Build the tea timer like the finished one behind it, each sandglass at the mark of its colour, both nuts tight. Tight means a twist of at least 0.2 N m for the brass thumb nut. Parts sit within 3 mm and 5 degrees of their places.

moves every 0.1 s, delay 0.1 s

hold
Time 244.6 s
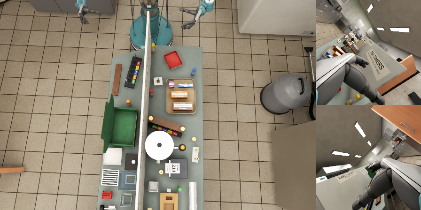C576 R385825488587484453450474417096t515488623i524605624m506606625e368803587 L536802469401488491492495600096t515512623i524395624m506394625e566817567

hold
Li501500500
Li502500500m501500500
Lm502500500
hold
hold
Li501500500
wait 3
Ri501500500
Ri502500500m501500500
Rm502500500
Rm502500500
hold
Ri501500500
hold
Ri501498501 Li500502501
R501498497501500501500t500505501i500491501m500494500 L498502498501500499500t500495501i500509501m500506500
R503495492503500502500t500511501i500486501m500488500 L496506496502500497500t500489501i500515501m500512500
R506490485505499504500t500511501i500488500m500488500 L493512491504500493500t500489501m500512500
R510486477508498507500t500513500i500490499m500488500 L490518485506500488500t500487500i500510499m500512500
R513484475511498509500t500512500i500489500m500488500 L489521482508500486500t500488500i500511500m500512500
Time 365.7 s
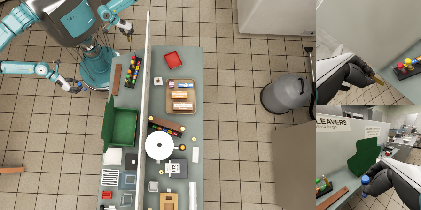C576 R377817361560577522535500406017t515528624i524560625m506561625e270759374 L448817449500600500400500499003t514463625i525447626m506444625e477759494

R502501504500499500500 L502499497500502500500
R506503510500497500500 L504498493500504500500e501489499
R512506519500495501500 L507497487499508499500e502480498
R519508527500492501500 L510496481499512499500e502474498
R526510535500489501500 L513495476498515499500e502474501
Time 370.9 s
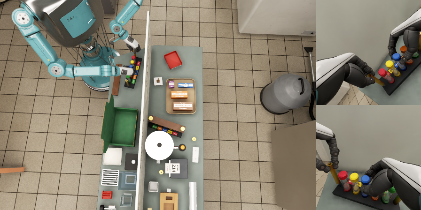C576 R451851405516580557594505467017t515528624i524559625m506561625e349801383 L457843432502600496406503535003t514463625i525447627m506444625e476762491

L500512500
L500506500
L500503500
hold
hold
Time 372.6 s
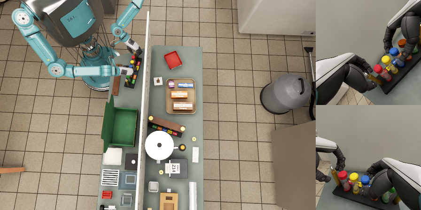C576 R451851405516580557594505467037t515520625i524573626m506572625e349801383 L457849432502600495406503535027t515475624i524433625m506432625e475766491

R499487500498499501500t500490500i500511500m500511500 L501490501500500501500
R498477499496498501500t500491500 L502485504498501502500e506488510
R494470498493497501500 L504482508496503503500e509485519
R484469496489495501500 L506480513493505504500e511484532
R472475493485494502500 L507479518491506506500e511484546
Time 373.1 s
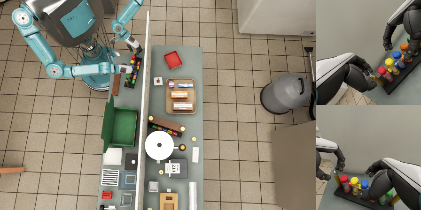C576 R450843404514584553595504469058t515511625i524583626m506583625e348798379 L458843433499600493407502537027t515474624i523432625m506432625e477762495

R460484488484493502500 L507479522489507508500e508485557
R454496486483493503500 L506480521488508508500e504487561
R456509487483493503500 L503480517487508508500e499489559
R465521491483492503500 L498479512487508508500
R477534495483492503500 L493478507487509509500
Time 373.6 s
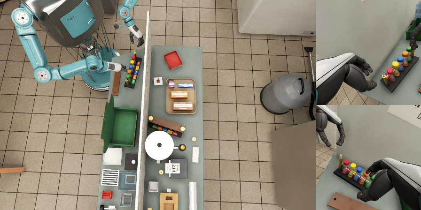C576 R430837398506596528598500479059t515510625i524584626m506584625e333793370 L460832442484595474412499548027t515474624i523432625m506432625e480755523

R488542498484493503500e498509506 L489479501487509509500
R496543501487494502500e504511509 L487481494487508508500
R500536501490496501500 L485483491488508508500
R500524501494498501500 L486486490489507507500
R500512501497499501500 L488490492491506506500
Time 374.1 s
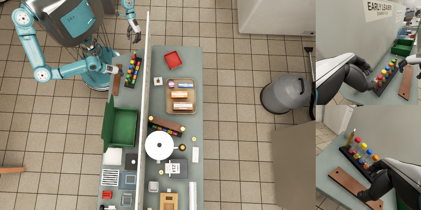C576 R424857396501600503600500490059t515510625i524584626m506584625e331798373 L454821441466584458421499561027t515474624i523432625m506432625e477753539

R500505500 L492494494494504504500
L496496496497502503500
L498498498
hold
L500500500499500500500
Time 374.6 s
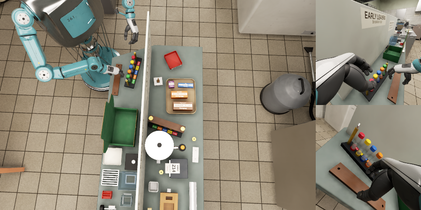C576 R424860396500600500600500491059t515510625i524584626m506584625e332799374 L450817438457577452425499566027t515474624i523432625m506432625e477754540

hold
L500501500
hold
hold
R500502501
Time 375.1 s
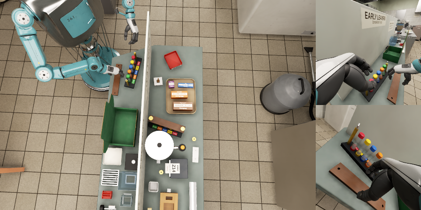C576 R424860396500600500600500491059t515510625i524584626m506584625e332799374 L450817438457576452425500566027t515474624i523432625m506432625e476754540

R500506501
R500511501
R500516501
R500517501
R500517500
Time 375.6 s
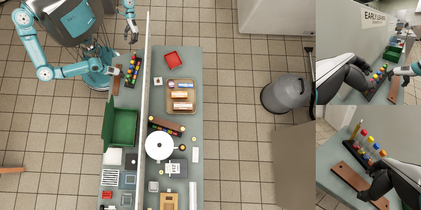C576 R424865396499600500600501491059t515510625i524584626m506584625e332800376 L450817438457576452425500566027t515474624i523432625m506432625e476754540

R500513500
R500509500
R500504500
hold
hold
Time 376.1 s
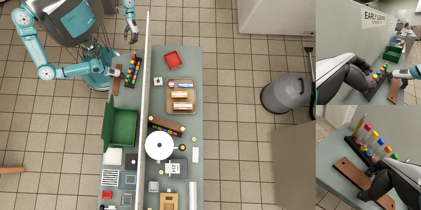C576 R424870396500600500600500491059t515510625i524584626m506584625e332802378 L450817438457576452425500566027t515474624i523432625m506432625e476754540

R500501500t500503500i500499500m500498500
Rt500506500i500496500m500495500
R500501500
Rt500505500i500495500m500495500
Rt500504500i500495500m500495500
Rt500504500i500495500m500495500
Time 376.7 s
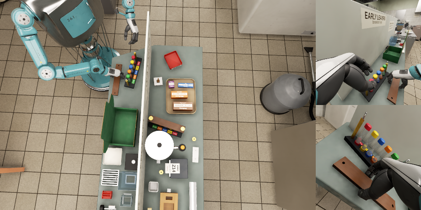C576 R424870396500600500600500491048t515516625i524579626m506578625e332802378 L450817438457576452425500566027t515474624i523432625m506432625e476754540

Rt500504500i500494500m500495500
Rt500504500i500494500m501495500
Rt500499500i500494500m501500500
Rt500508499i500497499m500497499
Rt501517497i499494499m499494498
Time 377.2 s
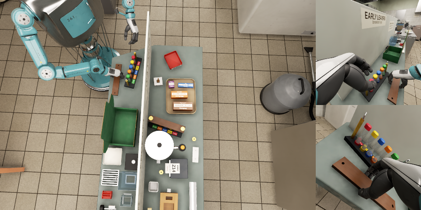C576 R424870396500600500600500491042t515517625i524573626m507574626e332802378 L450817438457576452425500566027t515474624i523432625m506432625e476754540

Rt502524495i499492498m499490497
Rt502522495i499490498
R500498500t502522495i499488498m500488497
R500495500
R500488500
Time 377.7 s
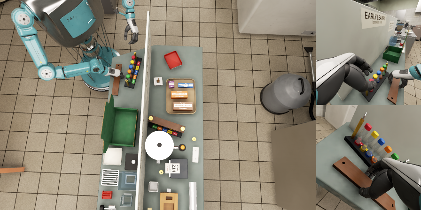C576 R424870396500600500600500491038t515520625i524573626m506573625e332802378 L450817438457576452425500566027t515474624i523432625m506432625e476754540

R500479500
R500468499500501500500
R500458500500503500500e499487487
R502451501500504500500e503485487
R505448502500504500500e508486489
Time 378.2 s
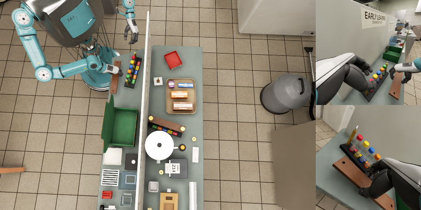C576 R424855396500600500599500489038t515520625i524573626m506573625e331799374 L449817438457576452425500566027t515474624i523432625m506432625e476754540

R513453506500504500500e517489494
R523463511500504500500
R534474517500504500500
R544484522500504500500
R546491523500504500500
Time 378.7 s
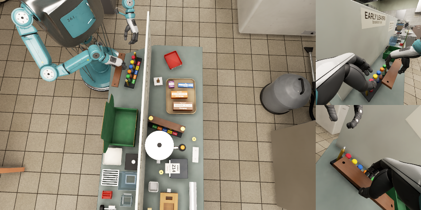C576 R435835401500600500598500481038t515520625i524573626m506573625e342794373 L449817438457576452425500566027t515474624i523432625m506432625e476754540

R541496521500503500500
R530499516499503500500
R519502510
R510503505
R504503501
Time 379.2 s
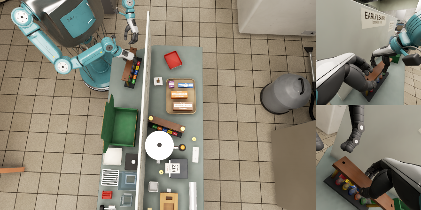C576 R451834410499600500597501477038t515520625i524573626m506573625e361793384 L450817438457576452425500566027t515474624i523432625m506432625e476754540

hold
R499501500
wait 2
R500500500
hold
R500501500
R500503501499501499500
